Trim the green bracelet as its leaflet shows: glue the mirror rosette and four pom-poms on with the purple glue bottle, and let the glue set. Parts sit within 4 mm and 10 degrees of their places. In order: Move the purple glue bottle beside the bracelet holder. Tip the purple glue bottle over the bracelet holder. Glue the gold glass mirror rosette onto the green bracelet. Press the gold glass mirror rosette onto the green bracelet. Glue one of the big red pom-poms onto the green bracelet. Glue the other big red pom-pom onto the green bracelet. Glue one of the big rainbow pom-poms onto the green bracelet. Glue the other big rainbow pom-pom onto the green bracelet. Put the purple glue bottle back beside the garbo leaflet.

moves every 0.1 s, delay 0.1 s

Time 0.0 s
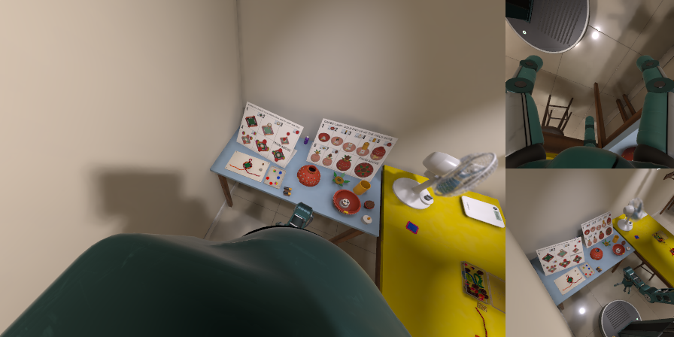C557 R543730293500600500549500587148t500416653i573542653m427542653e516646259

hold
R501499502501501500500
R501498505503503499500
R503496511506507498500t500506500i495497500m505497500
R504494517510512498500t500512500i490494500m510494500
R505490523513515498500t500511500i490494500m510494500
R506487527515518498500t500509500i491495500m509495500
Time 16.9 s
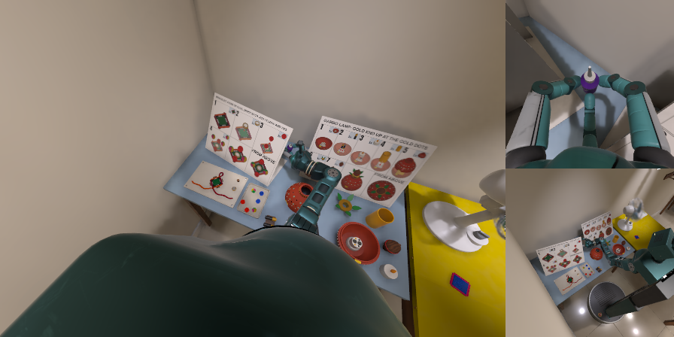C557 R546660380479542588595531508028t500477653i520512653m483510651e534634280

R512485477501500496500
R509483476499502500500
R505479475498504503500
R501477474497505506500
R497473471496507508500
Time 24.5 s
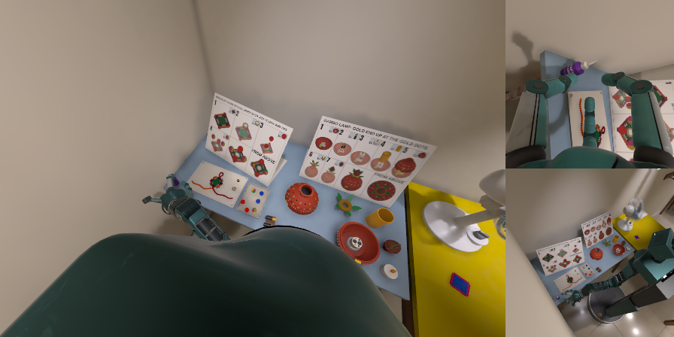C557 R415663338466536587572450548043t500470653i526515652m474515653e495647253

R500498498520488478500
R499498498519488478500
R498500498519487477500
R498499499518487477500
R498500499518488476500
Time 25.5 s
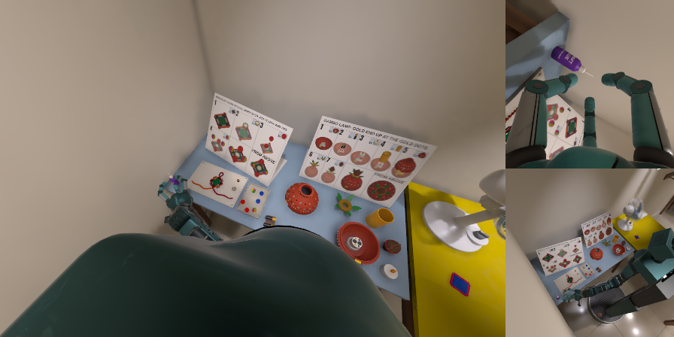C557 R413661336445515582484402508043t500470653i526515652m474515653e495647251

R497500500515489474500
R498500501515489474500
R498500501514489473500
R498500501513489473500
R498500501512490473500
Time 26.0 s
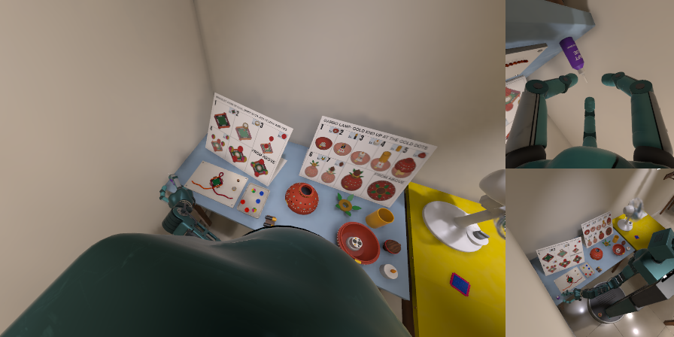C557 R411662336437523574442422475043t500470653i526515652m474515653e492646253

R498500501512490472500
R497500501512490472500
R497500501511490471500
R498500501510491471500
R498499501509491471500
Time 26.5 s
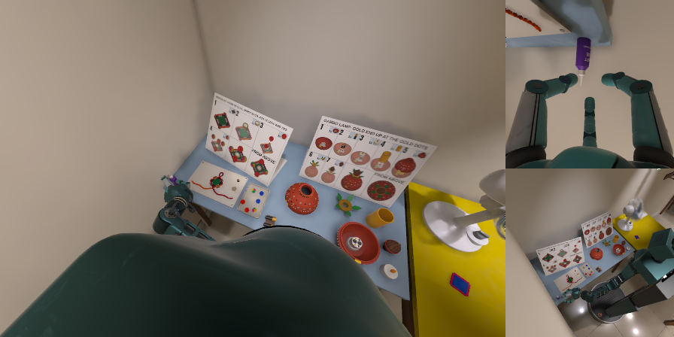C557 R410662337441543568419472448043t500470653i526515652m474515653e486645255

R499499501509492471500
R499498501508493470500
R499498500508493470500
R499496500507494471500
R500496500506495475500
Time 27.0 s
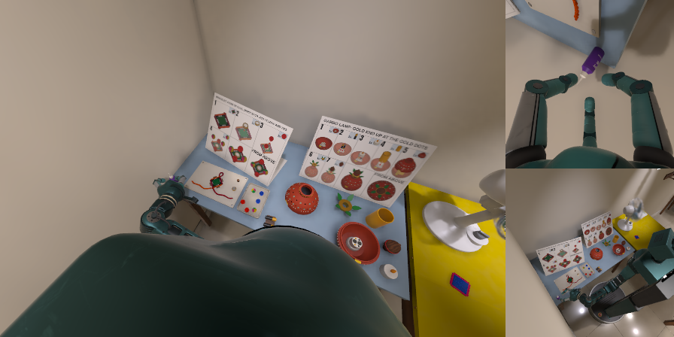C557 R410662337458559569425520437043t500470653i526515652m474515653e480643257

R500496500504497483500
R501498500502498491500
R501499500501500497500
hold
R499500500500500500500
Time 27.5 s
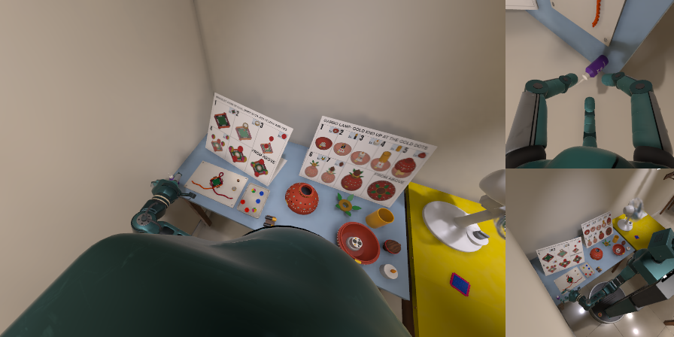C557 R411661337469564570434539436043t500470653i526515652m474515653e476642257

hold
R500500500
R500503502
R498508505
R495515509
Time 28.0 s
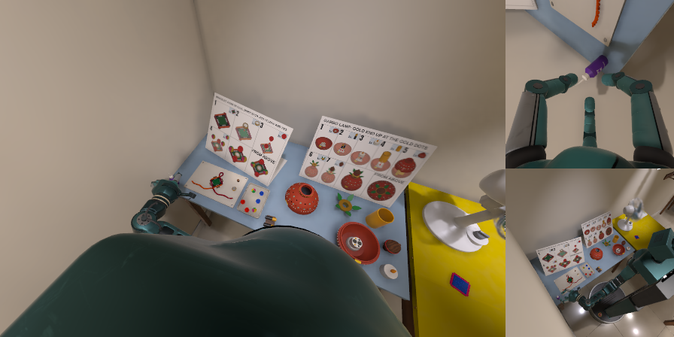C557 R410662338469564570434539436043t500470653i526515652m474515653e475641258

R493522514
R492525516
R493524515
R495518512
R497511507
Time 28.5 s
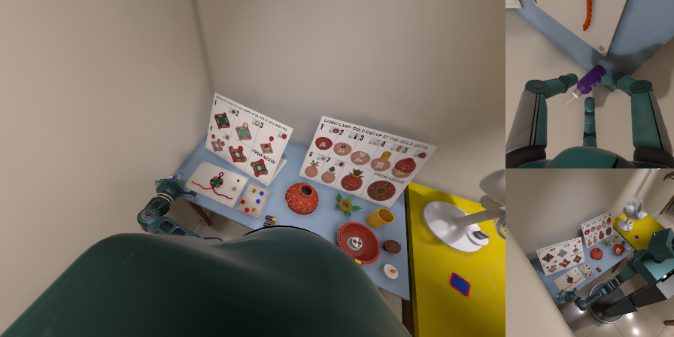C557 R407673345469564570434539436043t500470653i526515652m474515653e472639261

R499505503
hold
hold
Rt500504500i498499501m503498500
Rt500506500i496498501m505497500
Rt500506499i496498500
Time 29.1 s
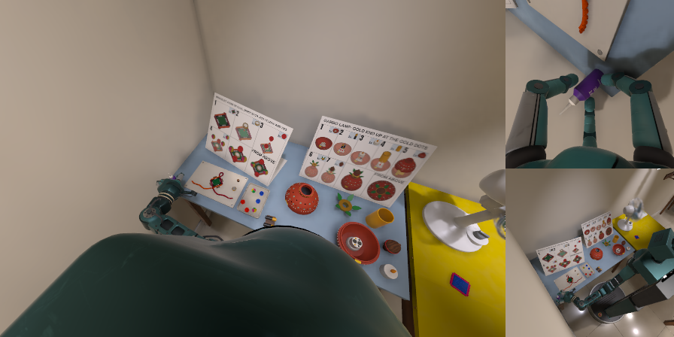C557 R407675346469564570434539436038t500473653i524514653m477514653e470638263

Rt500505500i495497500m504497500
Rt500504498i495497498m504498498
Rm505497498
Rt500505498i496498498m506497497
Rm505497498
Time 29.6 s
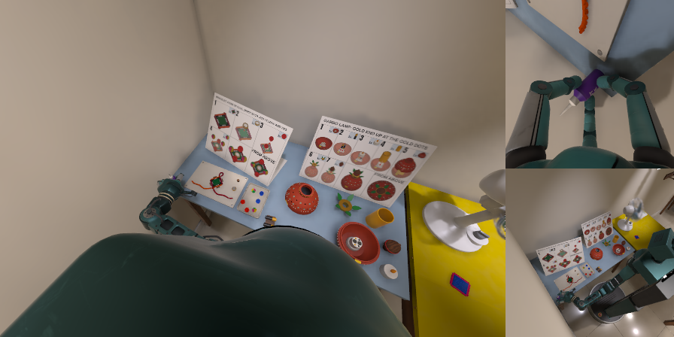C557 R407675346469564570434539436029t500477652i519511651m479512652e470638263

hold
Rt500504499i499500500
hold
hold
R500497499
R501492498
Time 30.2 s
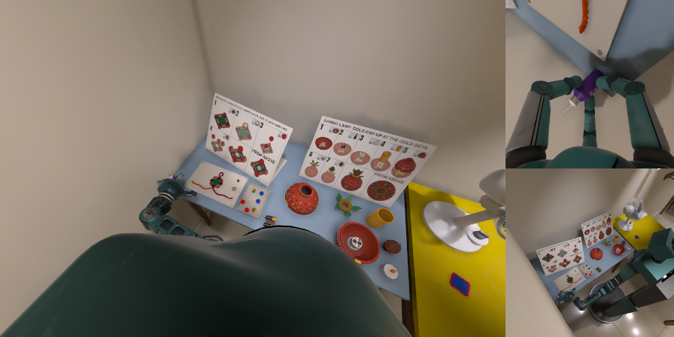C557 R407675346469564570434539436028t500477652i518510651m479512652e470638263

R502485496499500501500
R503481494499500503500
R503481494498502508500
R503485496496504514500
R502491500494506520500
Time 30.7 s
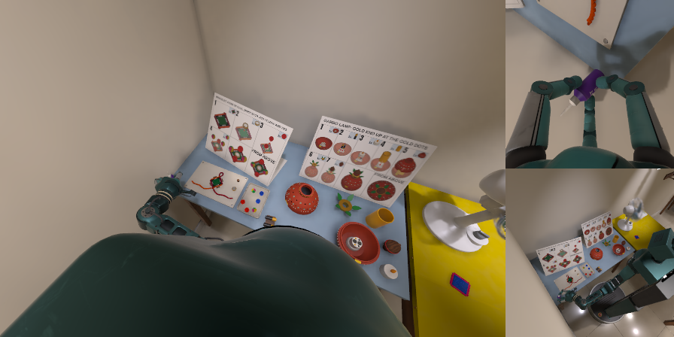C557 R408667344465563569430531436028t500477652i518510651m479512652e473640261

R501495502493507525500
R501496502492508527500
R502496502491508527500
R502495502491508527500
R503495502491509527500
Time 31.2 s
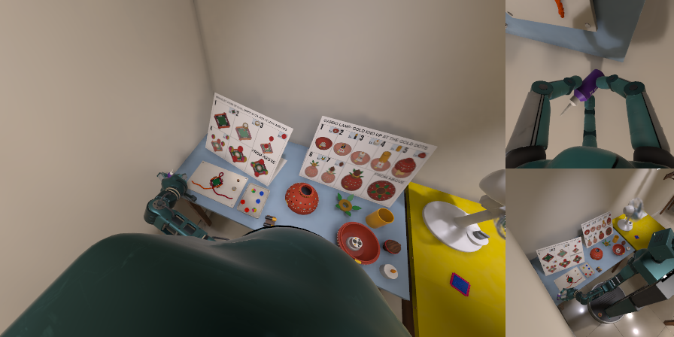C557 R408664344447552567417487445028t500477652i518510651m479512652e478642261

R503495501491509527500
R504496501491509526500
R506496501490509526500
R507496502490509526500
R508498501490509526500
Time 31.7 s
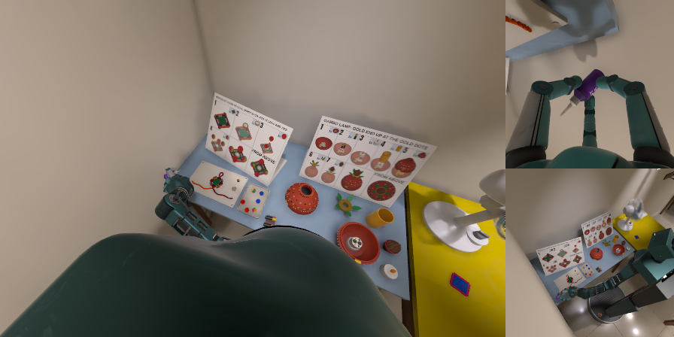C557 R410661345437535569428440465028t500477652i518510651m479512652e484644260

R508498501489509526500
R510499501489510526500
R510499501489510526500
R512500501489510525500
R512500501489510525500
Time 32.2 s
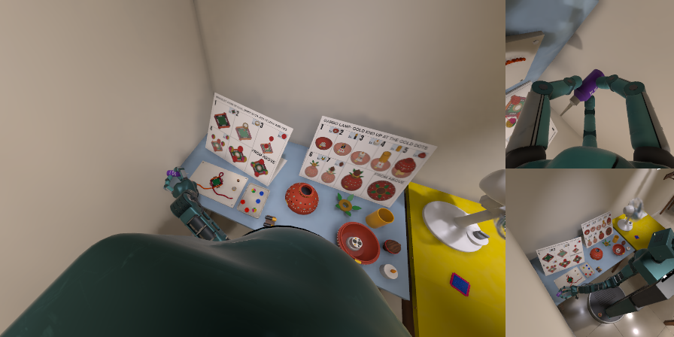C557 R415660346438517577465406493028t500477652i518510651m479512652e492646256

R513501501488511525500
R513500501488511525500
R514500501488511525500
R514500500488511525500
R514500500488511524500
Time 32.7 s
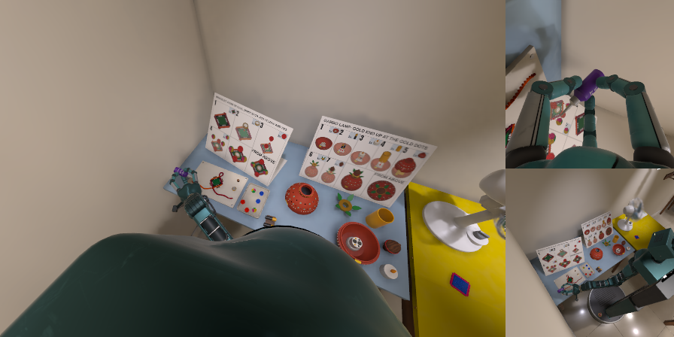C557 R423660347449509586512402518028t500477652i518510651m479512652e498647252

R514500500488511524500
R513500501488510524500
R513500500488510524500
R514500500488511525500
R514500499487511524500
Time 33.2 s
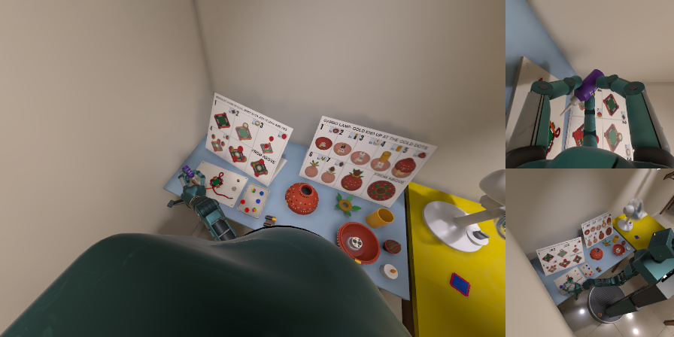C557 R430660347463510593557424531028t500477652i518510651m479512652e502648247

R512500499488510522500
R510500499490508519500
R507501499493506514500
R505500500496504508500
hold
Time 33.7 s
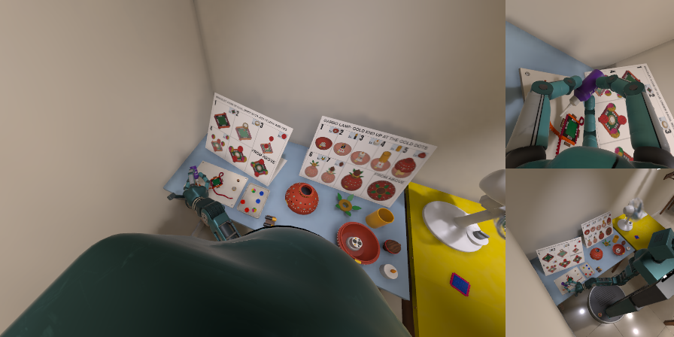C557 R435660347472515595580449532028t500477652i517510651m479512652e504648245

hold
R500500500500500500500
hold
R502501501
R511506508499500500500
R521512516498500499500
R529516523497500499500
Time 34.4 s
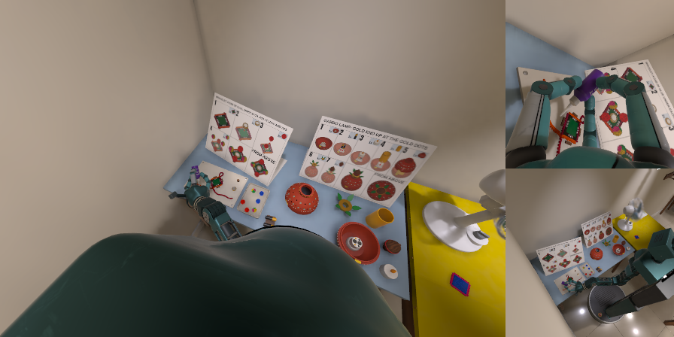C557 R437661348473516595581451532028t500477652i517510651m479512652e505648245

R532518525497500499500
R527517521
R518514514499500499500
R509510506
R503507502
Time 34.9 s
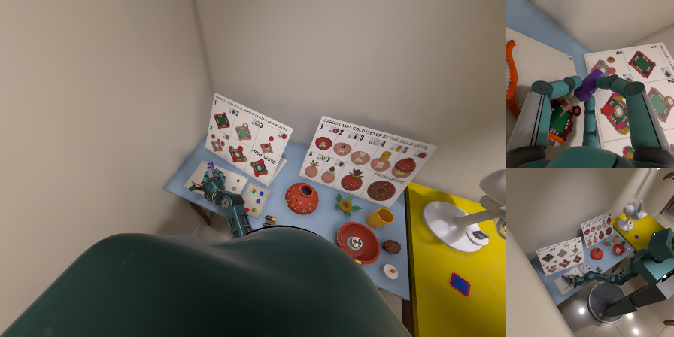C557 R451670359473520594580451534028t500477652i517510651m479512652e503648248

R500505500
hold
hold
R500499500
R500494500
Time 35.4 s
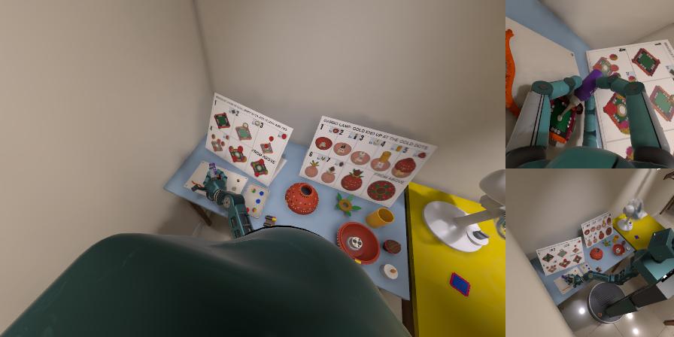C557 R452672359473521594580451534028t500477652i517510651m479512652e503648249

R500490499
R500492499
hold
Ri499499500m505498499
hold
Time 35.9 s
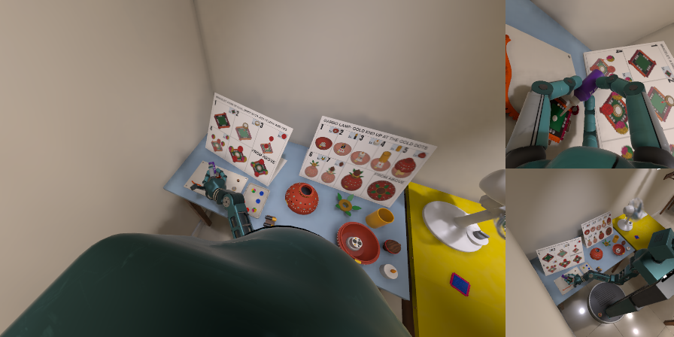C557 R452669359473521594580451534028t500477652i517510651m479512652e503648248

R501500502m506498499
R503501508m506498498
R506502515500500501500m506498498
R507503517m506498498
R507503516m506498498
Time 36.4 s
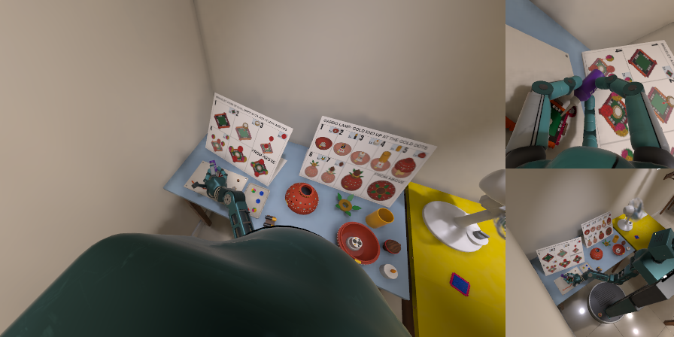C557 R453670362473521594580451534027t500477652i517510651m479512653e503648251

R504504509m506498498
R501505503m506498498
R500504500m506498498
Rm506498498
Rm506498498
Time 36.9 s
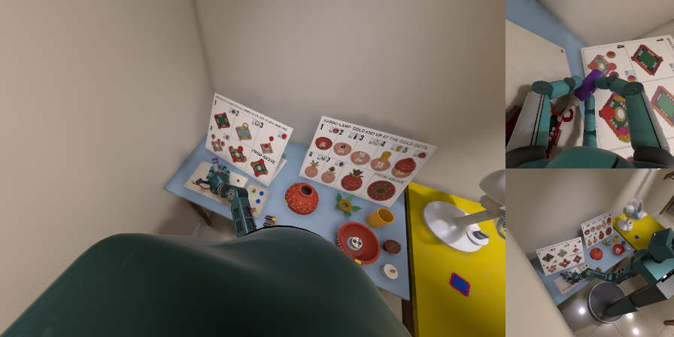C557 R454672366473520594581451534027t500477652i516510651m479512653e502647255

R500500499m506498498
R501496497m506498498
R503493493m506499498
R507495483m506499498
R510499474m506499498
R508504478m506499498
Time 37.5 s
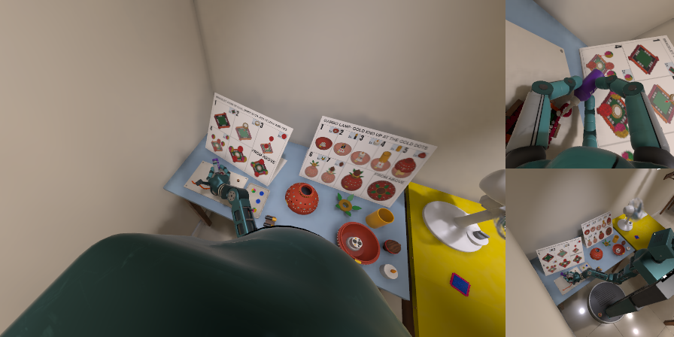C557 R456670363473521594581451534027t500477652i516510651m479512653e503648251

R505506489m506499498
Rm507499498
R500502500m507499497
Rm507499497
Rm506499498
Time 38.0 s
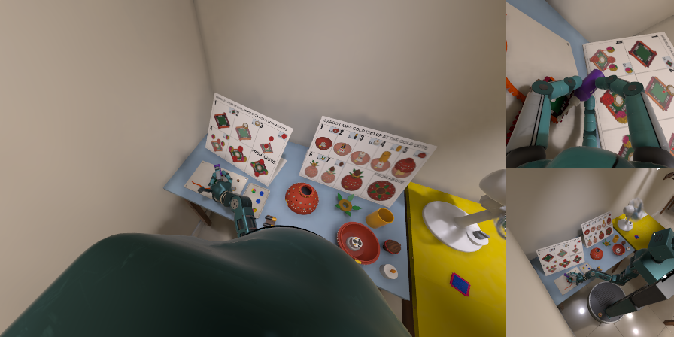C557 R458672357473521594581452534027t500477652i516510651m479512653e505648245

R498496499m506499498
R494493497m506499498
R483495493m506499498
R473499490m507499498
R478503491m507499498
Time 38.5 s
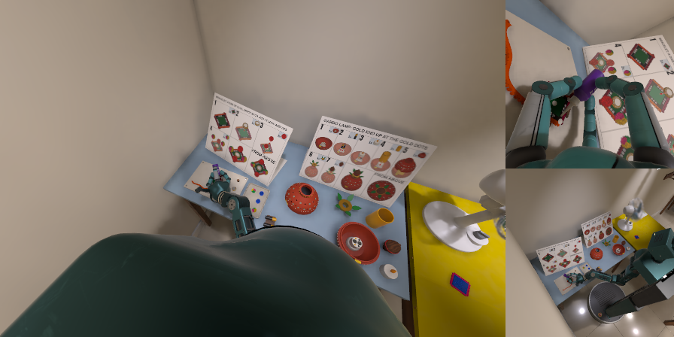C557 R453670355473521594581451534027t500477652i516510651m479512653e505648244

R489506495m507499498
Rm507499498
Rm507499498
R500500500m507499498
Rm507499498
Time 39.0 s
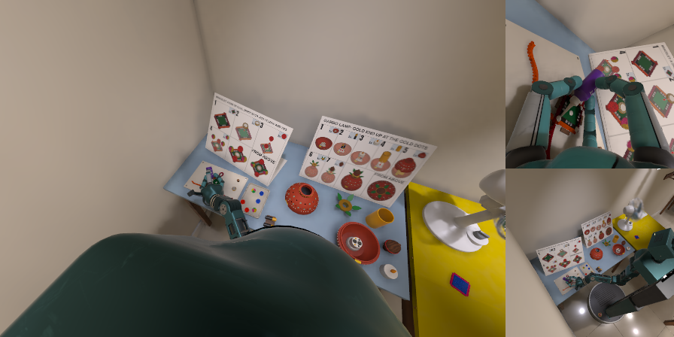C557 R449672353473520594581451534027t500477652i516510651m479512653e505648244

R499496502m507499498
R498493507m507499498
R493495518m507499498
R490499527m507499498
R491503522m507499498
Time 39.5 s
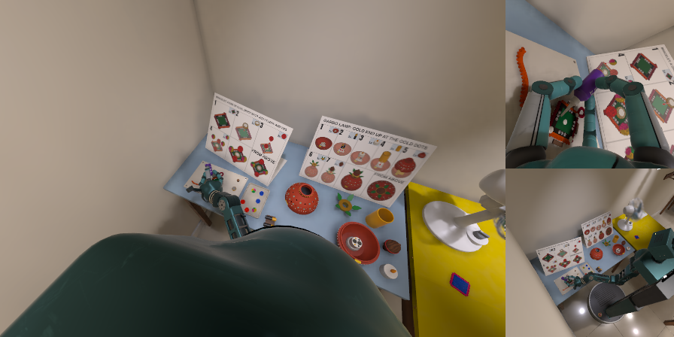C557 R446670360473520594581451534027t500477652i516510651m479512653e502648251

R496506511m507499498
R499505502m507499498
Rm507499498
Rm507499498
R500499500m507499498
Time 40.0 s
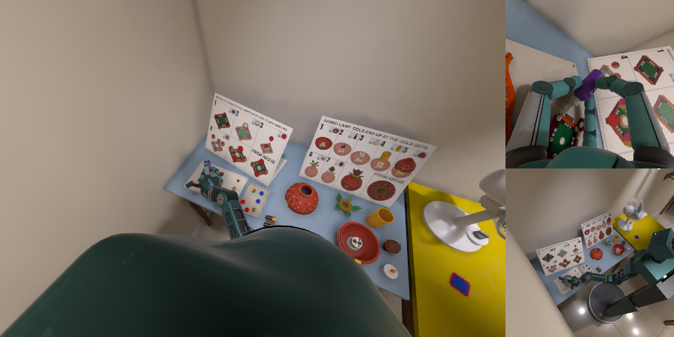C557 R445672363473520594581451534027t500477652i516510651m479512653e501647254

R500495500m507499498
R499490499t500503499m507499498
R495488491m507499498
R489487483m507499498
R484485475m507499498
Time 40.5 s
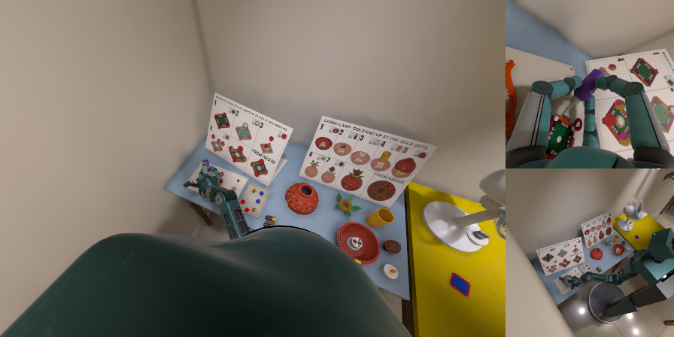C557 R444668360473521594581452534027t500477653i516510651m479512653e501647253

R481483471m507499498
R483485474m506499498
R488489481m506499498
R494494490m506499498
R498498497500500500500m506499498
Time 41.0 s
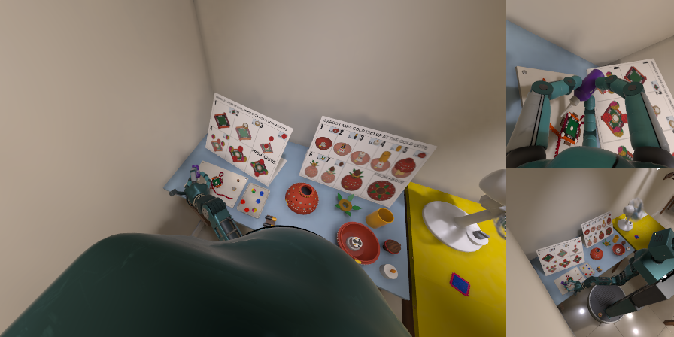C557 R436661348473521594581451534027t500477653i516509651m479512653e503648246

R499500500m506499498
Rm506499498
Rm506499498
R499500500502498497500m506499498
R496500501504497493500m506499498
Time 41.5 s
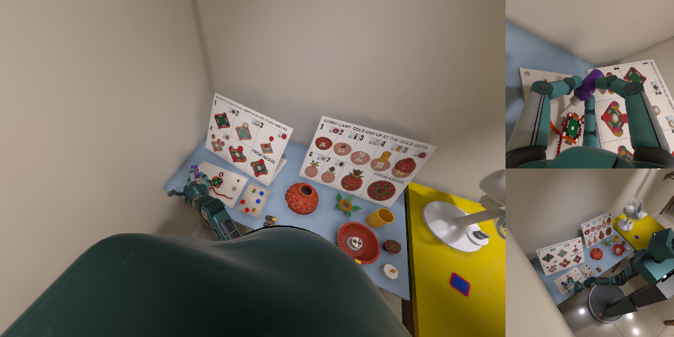C557 R435661348473521594580451534027t500477653i516509651m479512653e503648246

R493499502507494487500m506499498
R490499503509491482500m506499498
R488500504511489478500m506499498
R487500504512488476500m506499498
R487500503512488475500m506499498
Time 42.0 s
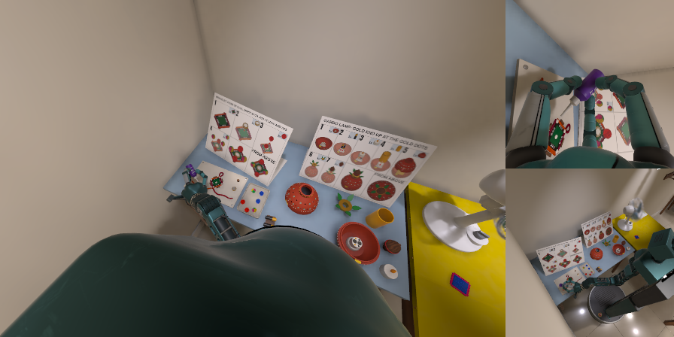C557 R430660349463515592552421534027t500477653i516509651m479512653e500647250

R487500502512488475500m506499498
R487500502512488475500m506499498
R487501502512488475500m506499498
R487501502511488475500m506499498
R488501501511487474500m506499498
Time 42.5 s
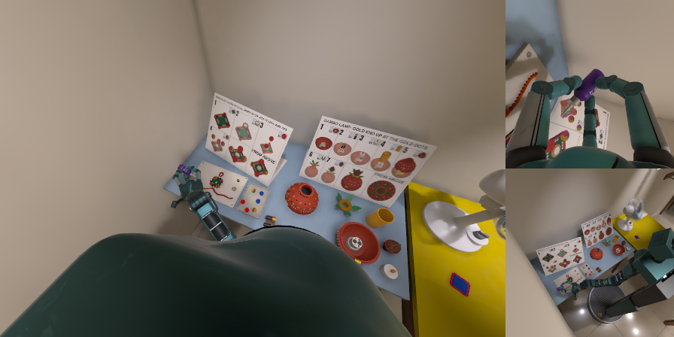C557 R423661350451515586509403522027t500477653i516509651m479512653e496647255

R488500501511487474500m506499498
R489501501511488474500m506499498
R489500500510488475500m506499498
R489501499510488474500m506499498
R490501499510489474500m506499498
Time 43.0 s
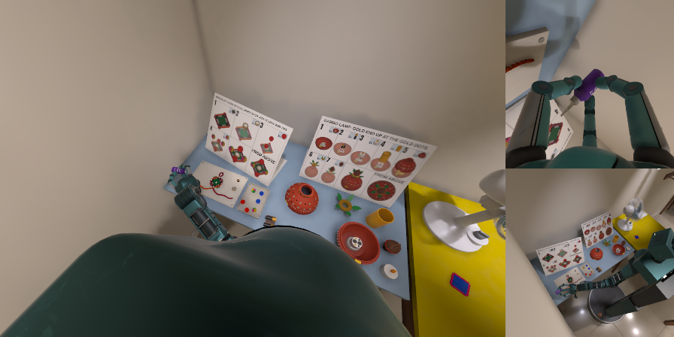C557 R416662350440526576456410496027t500477653i516509651m479512653e489645260

R490501499510489474500m506499498
R491501498510488474500m506499498
R492501497510488474500m506499498
R493502496510489474500m506499498
R493502496510489474500m506499498
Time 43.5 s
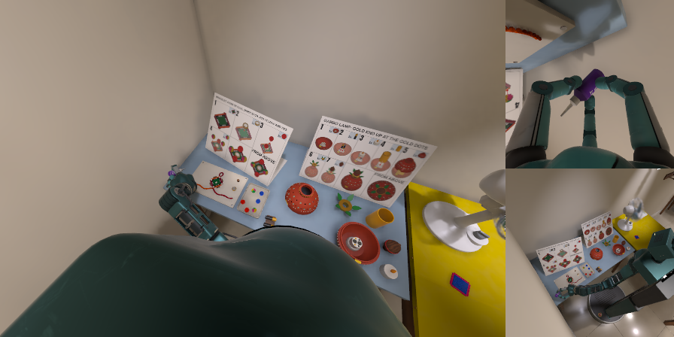C557 R412663349441542569423444469027t500477653i516510651m479512653e482643262

R493503495510489473500m506499498
R494502494510489473500m506499498
R495502494510489474500m506499498
R496502493510489474500m506499498
R496501493510489473500m506499498
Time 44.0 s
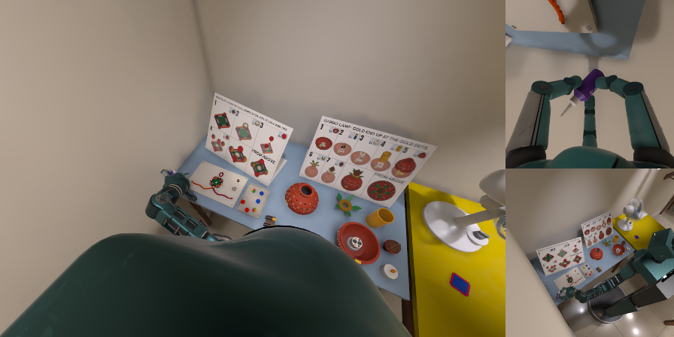C557 R409665346452557567416492446027t500477653i516510651m479512653e477641262

R496500493510490473500m506499498
R496501494509491475500m506499498
R497503495508492478500m506499498
R497507499506494484500m506499498
R497511501504496490500m506499498
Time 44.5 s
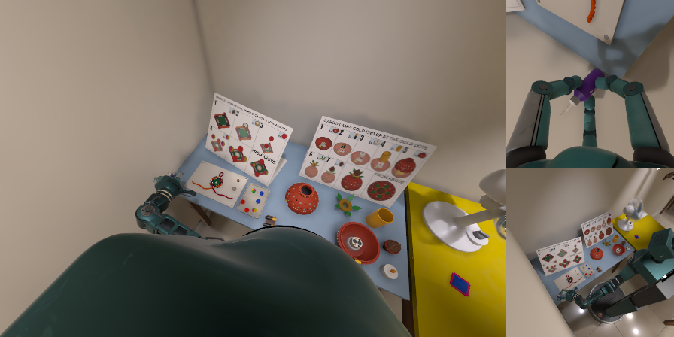C557 R408666343466564569430532436027t500477653i516510651m479512653e473640261

R498511502502498495500m506499498
R499509502m506499498
Rm506499498
R500501501m507499498
Rm507499498
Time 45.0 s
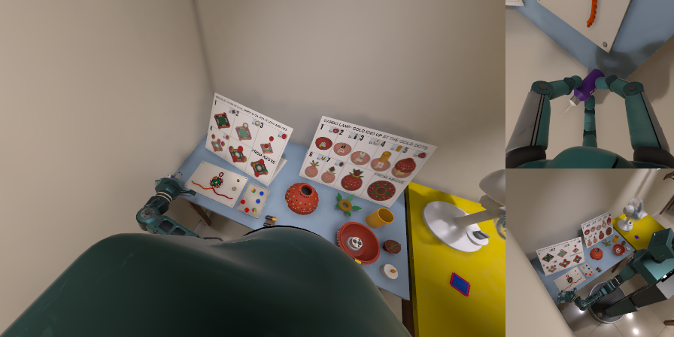C557 R407670344469564570434538435027t500477653i516510651m479512653e472639261

Rm506499498
R500501500m506499498
R500503502498500500500m506499498
R500506503497501500500m506499498
R500509504496501499500m506499498
R499510504496500499500m506499498
R499508503m506499498
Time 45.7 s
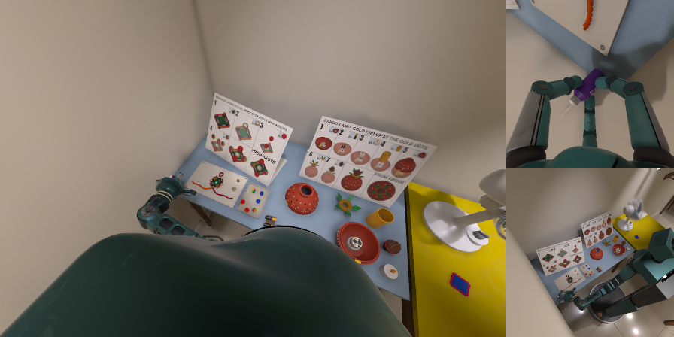C557 R407673346470568567434536434027t500477653i516510651m479512653e470638263

R500505501499500500500m506499498
Rm506499498
Rm507499498
Rm507499498
Rm506499498
Rt500503499m505499498
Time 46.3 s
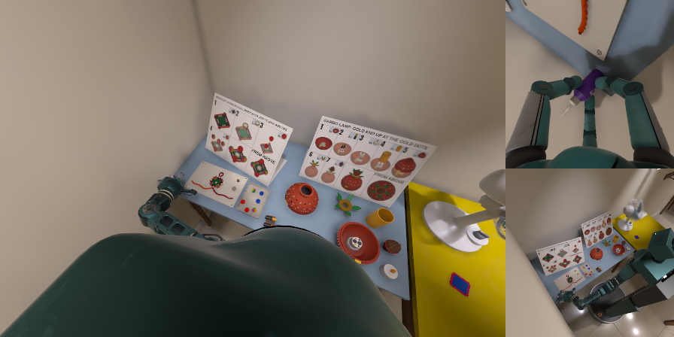C557 R407675346470569566434535433027t500477653i516510651m479512653e470638264

Rt500501500m502500500
Rt500499500m499500500
Rt500499500i501501500m499501500
Rt500498500i502501500m498501500
Rt500497500i503502500m498501500
Rt500495500i506504501m496502500
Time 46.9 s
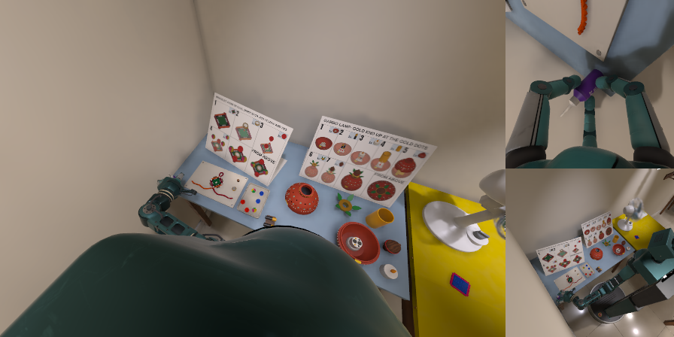C557 R407675346470569566434535433031t500475653i518510651m477513653e470638264

Ri507504501
hold
Rm499500499
Ri502501500
R501497498
R502493496
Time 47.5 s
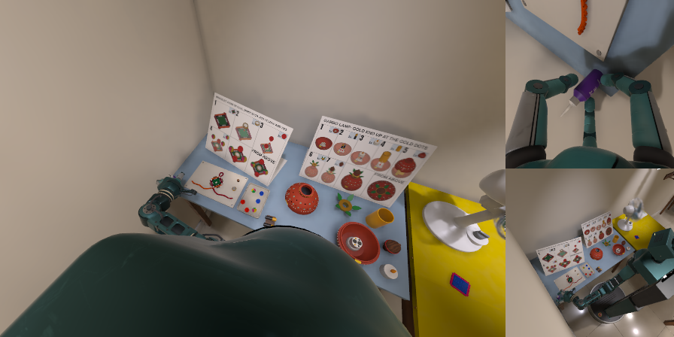C557 R407675346470569566434535433042t500470653i525514652m474515652e470638264

R504486491
R507479486
R509474484
R513473485499501500500
R519477491497504499500
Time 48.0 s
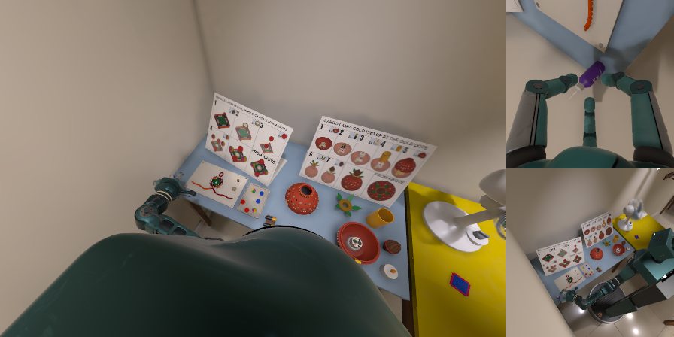C557 R410665340470569566434535433043t500470653i526515652m474515652e475641259

R524483498495505499500
R521489504495505499500
R515494505497504500500
R508498504499502500500
hold
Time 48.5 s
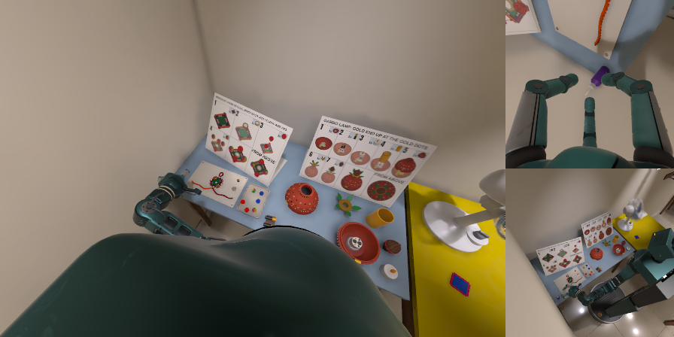C557 R420658339475573563430531436043t500470653i526515652m474515652e477641260

R500500500
hold
hold
Rt500492502i507504503m493504503
Rt500474505i522513505m478513505
Rt500461502i536521502m464521502
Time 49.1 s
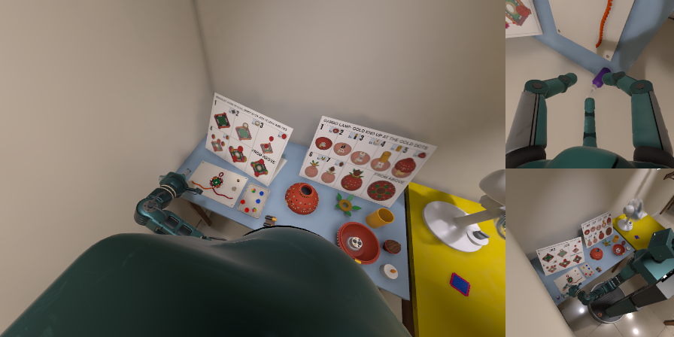C557 R420658340475573563430531436052t500465654i530517654m470517654e477641260

Rt500459498i538522497m462522497
Rt500471495i527516495m473515495
hold
Rt500494498
hold
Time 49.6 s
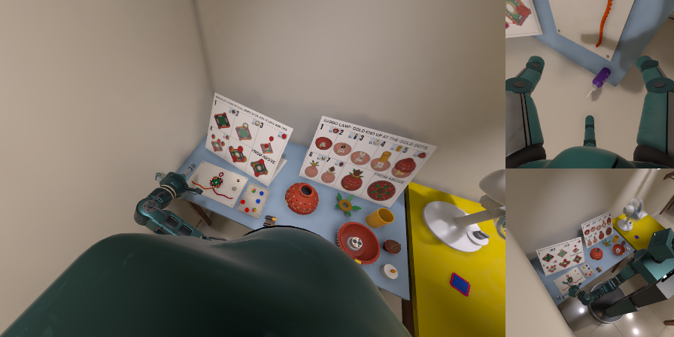C557 R420658340475573563430531436148t500417653i573542653m428542653e477641260

hold
R503499501499501500500t500506500i497499500m502499500
R506499502498502499500t500514500i492496500m507496500
R510498503497503499500i490494500m510494500
R514498504496503499500t500509500i490494500m510494500
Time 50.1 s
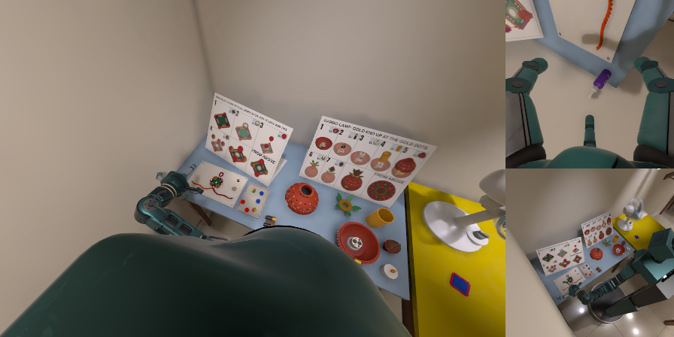C557 R422658340477575562429530437137t500426653i567539653m432539653e477641261

R516498504496503499500t500505500i490494500m510494500
R517499504496504498500t500504500i490494500m510494500
R517500503495504498500t500504500i490494500m510494500
R517500503494503498500t500506500i490494500m510494500
R517502502494503498500t500507500i490494500m510494500
